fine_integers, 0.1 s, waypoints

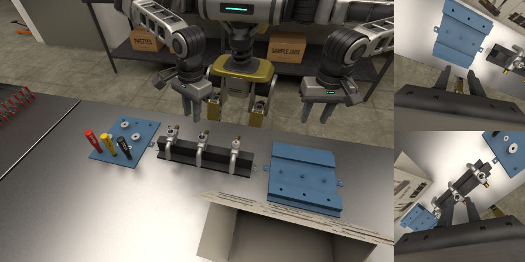R 491 -7 1071, 8 -2 -100, -39 -92 -1, 29. L 378 313 1056, 0 0 -100, 29 -96 0, 40. Base. Camera 896 223 1498, -60 -33 -73, -40 91 -8
49127,-742,107140,30711,-6258,1332,2874,37788,31271,105646,-31071,-4629,-51,3994,0,0,0

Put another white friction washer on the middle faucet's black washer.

50369,-7874,104939,30770,-5191,2245,2874,37794,31252,105740,-31066,-4839,-37,3994,-4,1,-1
